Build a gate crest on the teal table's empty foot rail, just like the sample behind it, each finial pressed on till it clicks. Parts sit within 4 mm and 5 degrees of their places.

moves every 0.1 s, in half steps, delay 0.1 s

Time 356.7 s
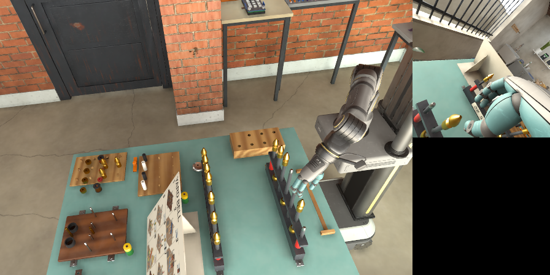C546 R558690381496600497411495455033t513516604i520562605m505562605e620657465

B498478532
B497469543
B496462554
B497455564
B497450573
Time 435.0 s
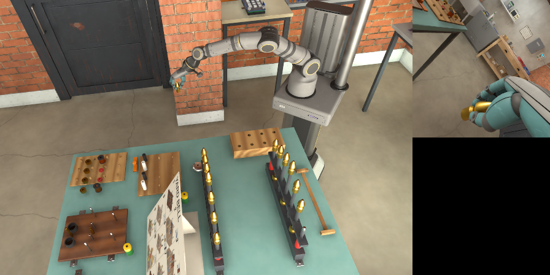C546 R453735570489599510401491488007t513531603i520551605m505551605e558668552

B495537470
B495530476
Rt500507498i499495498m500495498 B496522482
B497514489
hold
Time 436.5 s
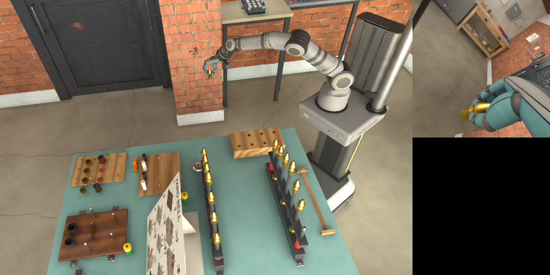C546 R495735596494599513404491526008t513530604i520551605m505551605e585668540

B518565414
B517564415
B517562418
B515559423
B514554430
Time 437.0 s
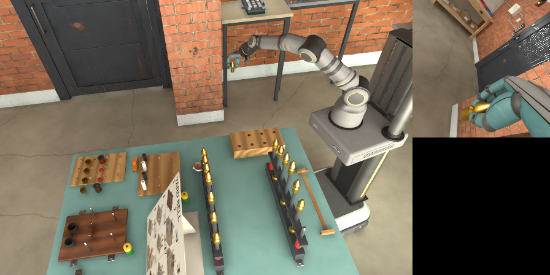C546 R525735606498599514415491552008t513530604i520551605m505551605e595668526

B511547438
B509539448
B507531459
B505522472
B503512484
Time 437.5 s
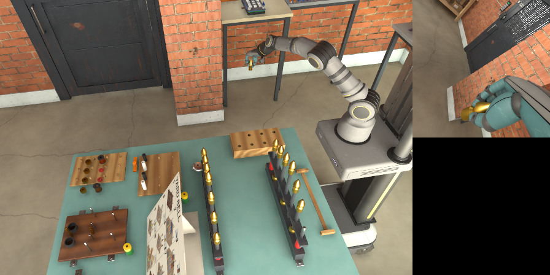C546 R546735607500599515426491567008t513530604i520551605m505551605e600668517

hold
hold
hold
hold
hold
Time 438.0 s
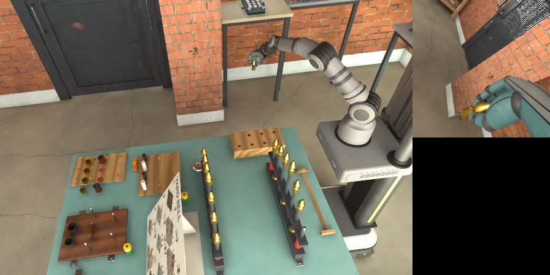C546 R548735607501599514428491568008t513530604i520551605m505551605e600668517

Re507496505
Re522490515
Re535484523
Re543484528
Re543488528
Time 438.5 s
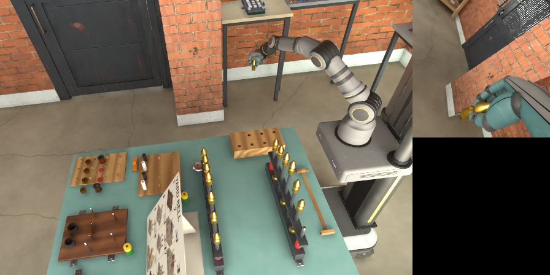C546 R548735607501599514428491568008t513530604i520551605m505551605e604666520

Re541492528
Re539494528
Re537496527
Re537498527
Re537500527
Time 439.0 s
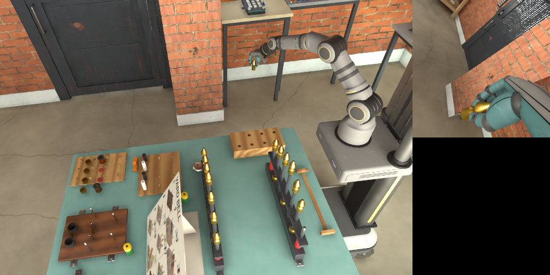C546 R548735607501599514428491568008t513530604i520551605m505551605e612664526

R501496492500498500500
R502494482500496500500
R507486461500492500500
R512480439500488500500
R518470414500484500500
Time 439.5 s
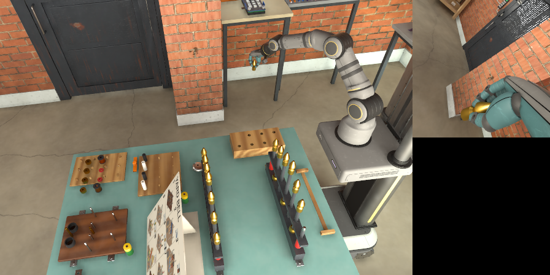C546 R548734604500599515426490566008t513530604i520551605m505551605e618661525

R521464392500480500500
R525460376500476500500t501506498i499497498m500497498
R526456368500476500500t501508498m500496498
R529454365500474500500i499496499
R527454364500474498500
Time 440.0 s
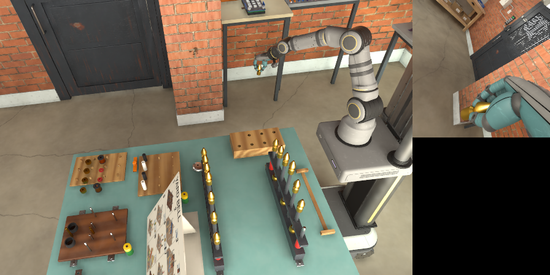C546 R553726581497599515417489555008t513531604i519551604m505551605e630648510

R529456365498474498500
R529458365498474498500
R529460365498474498500
R527458364498474500500
R525456364498474500500e518516341
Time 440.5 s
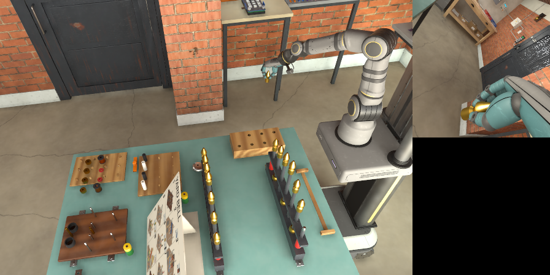C546 R559717553496599515408490539007t513531604i519551605m505551605e636642482

R525452364498474502500e529530351
R525452364500474500500e540542360
R527452364500472500500e552550374
R527454364498472500500e560558387
R527454366498472500500e566564402
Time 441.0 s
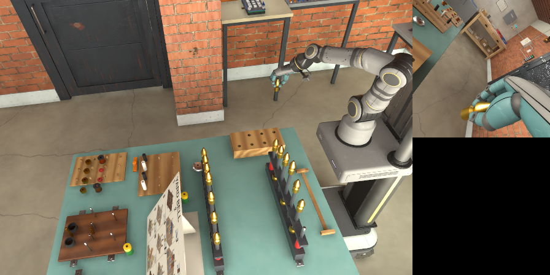C546 R565708524493599515403490521007t513531604i519551605m505551605e644651453

R525454364498474502500e568570415
R525452364498474500500e563578422
R527452364498474500500e555584427
R527452364498474500500e545588436
R527452364498472500500e540586445
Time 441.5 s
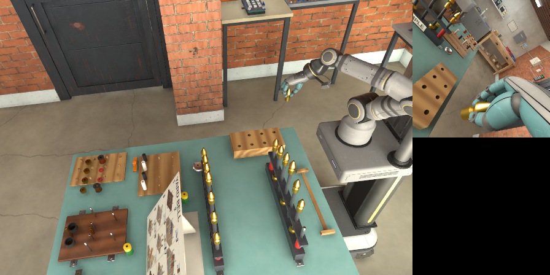C546 R571699497490599513401490503007t513531604i519551605m505551605e657667436

R525452364498472500500e538580459
R527452364498472500500t499507497i500496498e531574468
R525452364498472500500e524568473
R525454364498472500500e515564476
R523456364498474500500e509556481
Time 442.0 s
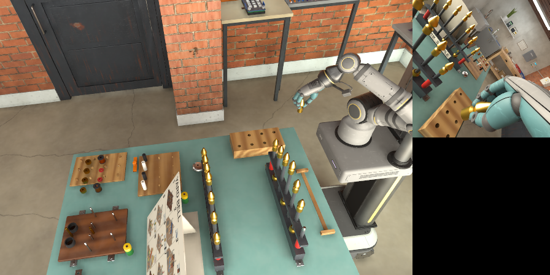C546 R576689468488599511402489484007t513531604i520550604m505551605e663683429

R515464363498474500500e506546485
R507470362498472500500e500536488
R493484362498472500500e499524492
R483494362498472500500e499514496
R473502361498472500500e506498503
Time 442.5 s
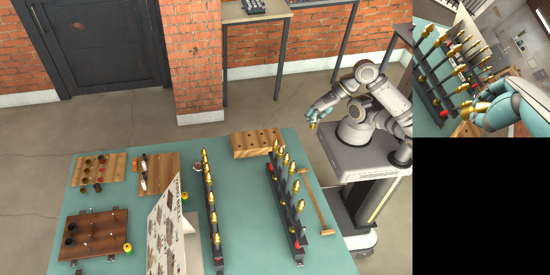C546 R578684440486599509406490467007t513531603i520550604m505551605e663691426

R467506358498472500500
R465508358498472500500e501474508
R463510358498472502500e498462512
R463510360498472502500e496446518
R465510358498472502500e485442518
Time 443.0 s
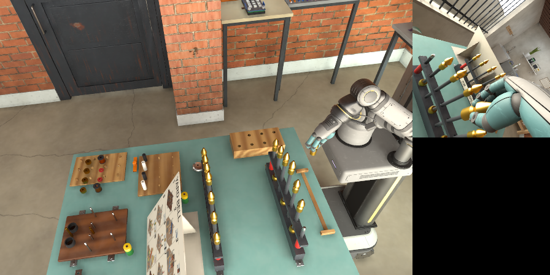C546 R571686411485599507414490450007t513531603i520550604m505551605e662686428

R465508358498472502500e465454507
R465508358498472502500t501507498e446474497
R467510362498472502500e433490487
R468514368498474502500e425498486
R473532385496476501500e436510483
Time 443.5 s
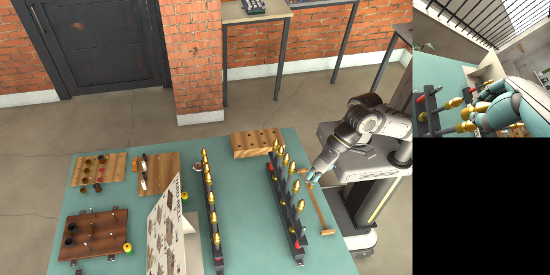C546 R564689383484599505425491435007t513531603i520550604m505551605e652681427

R477554406496480499500e452520485
R485578435e483518490
R492592458498490500500e505514495
R497586479e520500503
R499566492
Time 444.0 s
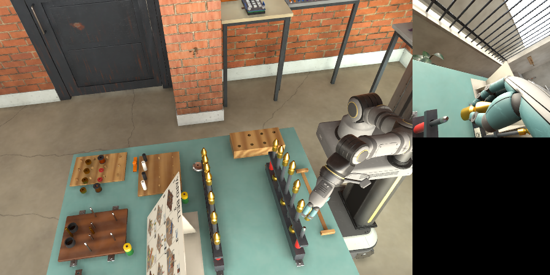C546 R560703366484599502432490427007t513531604i520550604m505551605e647684425

R500536498
R500516502
hold
hold
hold
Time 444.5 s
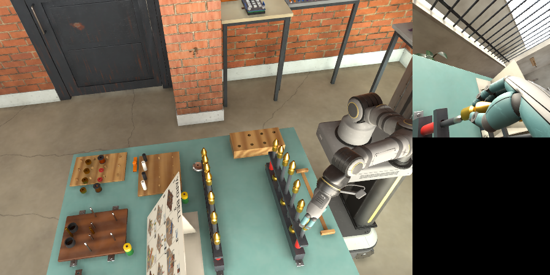C546 R560710366483599502433490427007t513531604i520550604m505551605e649684425

hold
hold
R497496504
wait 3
R499502506
R499508508502500502500t502517494i499493498m499491496
R499514508t504528486i498486495m499485492
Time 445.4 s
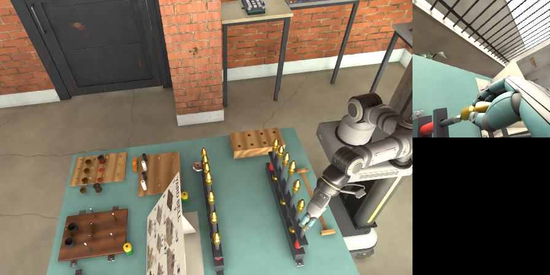C546 R560710366483599502433490427007t513531603i520550604m505551605e649683425

R499520506t505532481i497483493m499482490
R499524504t504529483m500486492
R499530504t502524487i496485494m500489494e506500501
R500538502t502520491i497486495m501493497e506494503
R500540502t501512495i498489496m502499500
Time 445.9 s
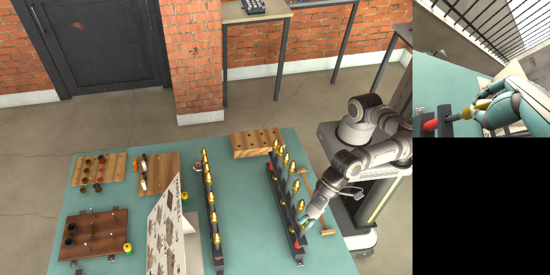C546 R560715367482598502433490427000t515535602i520553605m504544602e651684425

R500536502t498506498i498491497m501503501
R498538500502500498500t497505499i498492498m501503502
R496536499t499507497m501501501
Rt498503499i499494499m501503502
R496530499t498501500i499494499m501504503
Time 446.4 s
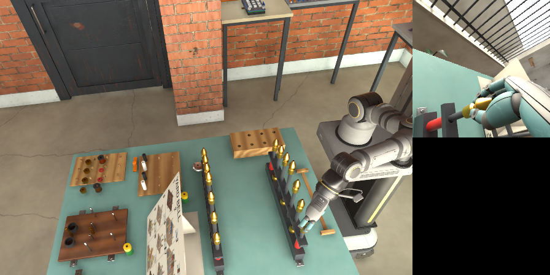C546 R560716367481598501433488427002t515535602i521554605m504545601e651683426

R498520500
R498506500
R498490500i498494499
R496482499
R498478502m501503502
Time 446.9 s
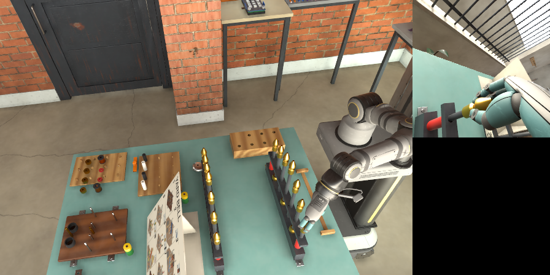C546 R560716367483598502433490427003t515534603i522554606m505546603e650683426

R497480504t499504499m500502501
Rt500506498m500501500
Rt500507497i498493498
hold
R500498502t500505498
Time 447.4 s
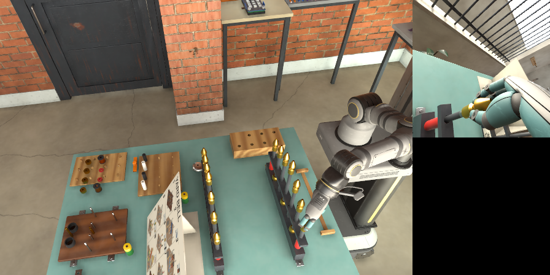C546 R560713367483598503433490427004t514534603i521554606m505546603e650682426

Rt500507497m501500500
R500492502t500508497i498492498
R498486502t501509497m500499500
R498480502
R498480502
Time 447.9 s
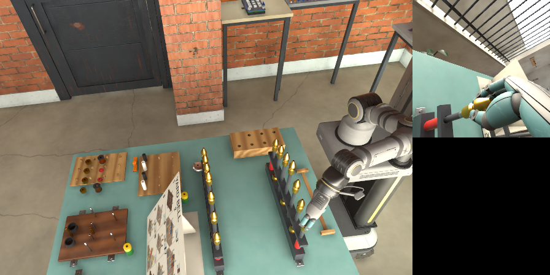C546 R560712367482598503433490427003t515534603i521554606m505545602e650681426

Rt500508497m500501500
Rt500507497i498493498
Rt500506498
Rt501507498
Rt501509497i498492498m500500501
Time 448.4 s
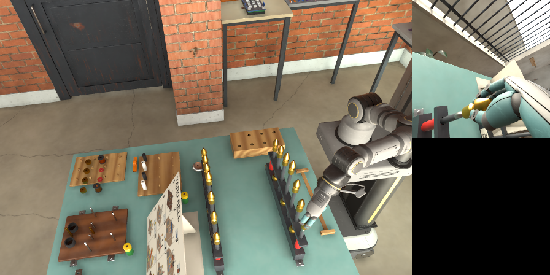C546 R560710367483598503433490427003t514533603i521554606m504545602e649681426

Rt501511496i498491498m500499500
R497500504497500495500t501510496
R495500503493500491500t501508497i499492498m501500500
R493504505490500484500t501507498i499493498m501501501
R491506507487500478500t500505498
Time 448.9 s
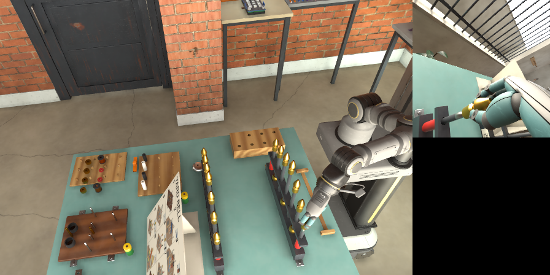C546 R560710367485599501432490427003t515534603i521554606m505545602e648680427

R493508507487500480500t500504499i498494499m500502501
R493508507490500484500t500503499i498495499
R497514504t500501499i499496499m500503501
R498522502t500501500i499496499m500504502
R500530502
